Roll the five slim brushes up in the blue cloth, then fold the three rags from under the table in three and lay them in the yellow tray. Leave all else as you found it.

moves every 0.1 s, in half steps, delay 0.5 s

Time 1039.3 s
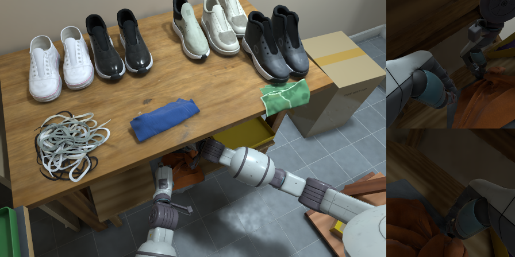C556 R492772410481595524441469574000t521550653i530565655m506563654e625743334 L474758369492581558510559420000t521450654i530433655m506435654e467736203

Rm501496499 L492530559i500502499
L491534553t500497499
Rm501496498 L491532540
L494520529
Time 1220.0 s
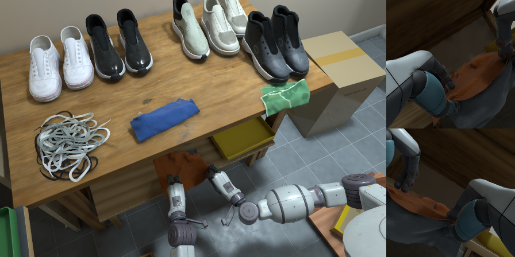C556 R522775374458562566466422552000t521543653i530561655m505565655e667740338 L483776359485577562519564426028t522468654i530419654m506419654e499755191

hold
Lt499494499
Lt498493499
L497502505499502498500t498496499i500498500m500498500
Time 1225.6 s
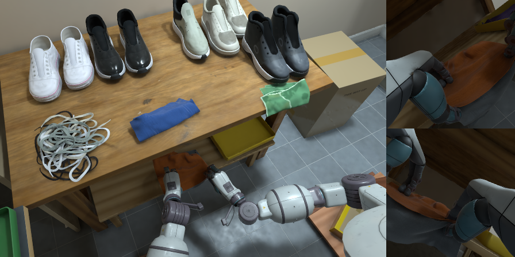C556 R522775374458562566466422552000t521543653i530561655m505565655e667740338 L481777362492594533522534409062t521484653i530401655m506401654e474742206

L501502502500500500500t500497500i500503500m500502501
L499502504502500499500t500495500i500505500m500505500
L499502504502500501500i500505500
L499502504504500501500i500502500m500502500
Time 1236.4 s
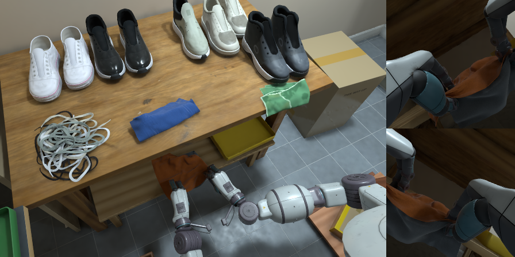C556 R522775374458562566466422552000t521543653i530561655m505565655e667740338 L485777358477563574518578440009t522460653i529431653m506429653e524763190

Lt500495499i500501500
Lt500497499
Lt500495499m500501500
L497504503i500501500
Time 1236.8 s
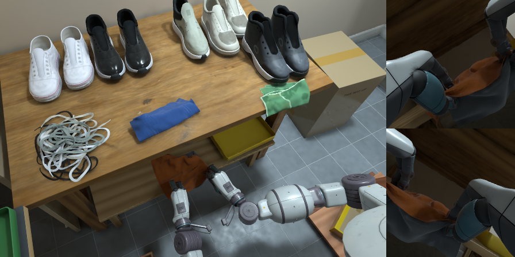C556 R522775374458562566466422552000t521543653i530561655m505565655e667740338 L485776357477563574518578440007t522458653i529431654m506430653e524763189

L499502502504500501500
L501502502507500502500
L500502500i500502499
L500500500504500501500
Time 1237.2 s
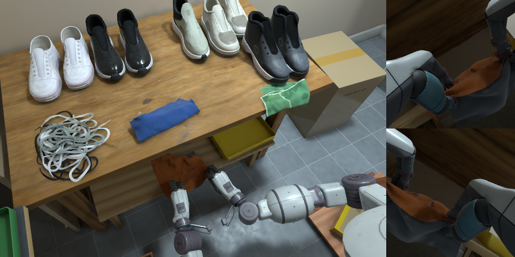C556 R522775374458562566466422552000t521543653i530561655m505565655e667740338 L485776357477563574518578440007t522458653i529432654m506430653e523763189

L499500498t500494498m500501500
L501500498t500493499i500502500
L501500498t500493499m500501500
L501500498t500494498i500504499m500502499
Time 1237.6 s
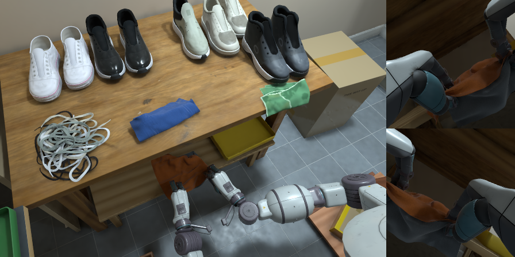C556 R522775374458562566466422552000t521543653i530561655m505565655e667740338 L485776357477561576517579442006t522458653i529432654m506431654e526763189

L501500498t500492497i500506498m500503499
L501500498498500501500t500492497m501504499
L501500498t500491498i500507498
Lt500490497
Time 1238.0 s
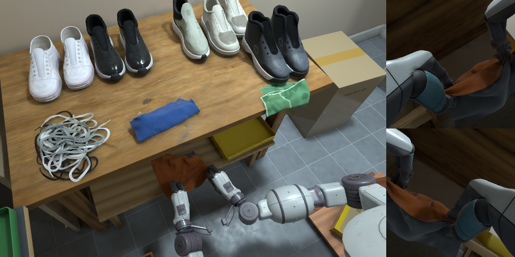C556 R522775374458562566466422552000t521543653i530561655m505565655e667740338 L486776357477560577517580443002t522455653i529432654m506431654e528763189

L499502498i500508497
Lt501488497i500509497m500504499
L500502500t501487496i499510497
Lt501486495i499511496
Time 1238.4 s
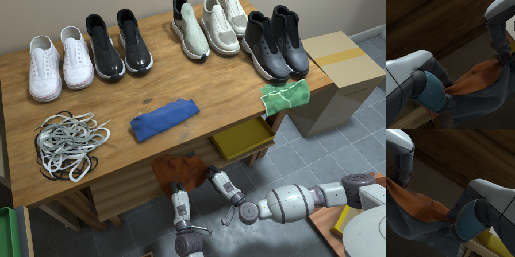C556 R522775374458562566466422552000t521543653i530561655m505565655e667740338 L486776356477560577517580442000t522453652i530433654m506433653e528763189

Lt501485495i499512496m500505498
Lm500505498
hold
Lt501484494i500512495m500505498
R501498498 L499496498
R503488497 L501486498498500499500
R505474494 L501474496
R504462493 L502460493498500499500
R506454492e508486512 L502456493496500499500e451482483
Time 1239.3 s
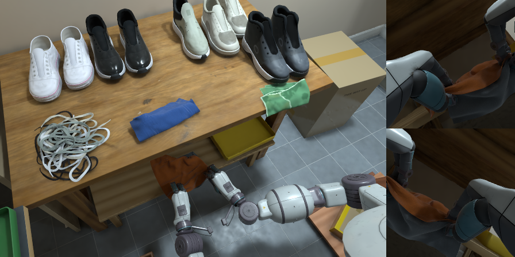C556 R522775374458562566466422552000t521543653i530561655m505565655e667740338 L486775356477560577517580442000t522453653i529433655m506435654e528763188

R506454492498500499500 L504456493496500499500e447482484
R504454493 L502456493496500499500e455484488
R502456493498500499500 L503456495e458486492
R503454495498500499500 L503454495498500499500e458484494
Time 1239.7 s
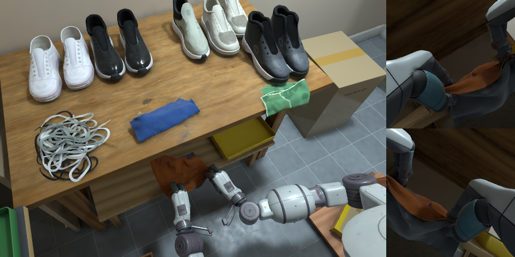C556 R523772373458563566466422553000t521543653i530561655m506562654e668740338 L486772355477561576518579442000t522452653i530434654m506435654e525762187

R503454495498500499500 L503458495498500499500
R503454495498500499500 L503456495498500499500
R503454495498500499500e500488513 L503456495498500499500
R501454498e496486516 L501456498
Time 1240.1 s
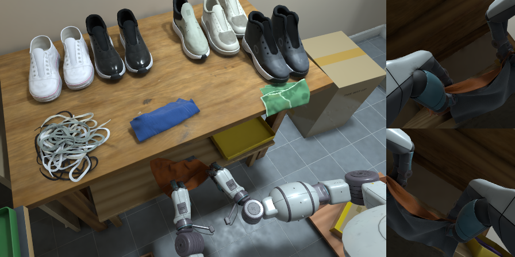C556 R524763371458564565466423554000t521543653i530561655m506562654e670737340 L487763353477564574518577439000t522452653i530434654m506435654e516759184

R499454498499500498500e496486516 L502456499498502499500
R501462498498500499500 L500462500
R500472500 L499472498498500501500
R500486500 L499486498
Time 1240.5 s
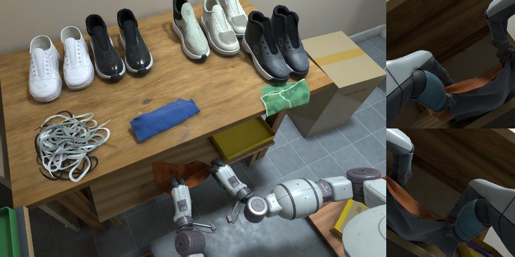C556 R525753370459565564465424555000t521543653i530561655m506562654e671735342 L487754352478565573519576438000t522452652i530434654m506435654e507756183

R500494500
hold
hold
hold
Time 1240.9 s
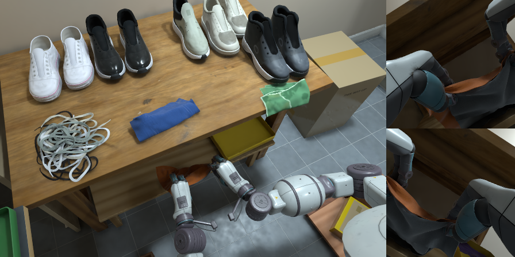C556 R525744369459566563464425556000t521543653i530561655m506562654e670733345 L488745352479567572519575436000t522452652i530434654m506435654e499752184

hold
R496498507502500499500 L496498507502500499500
R492496515502500501500 L494496514504500501500
R488494524505500503500 L490492524507500502500
R488494529507500504500e495492510 L488492529507500502500
R486496531508500506500e493492511 L484496530507500502500
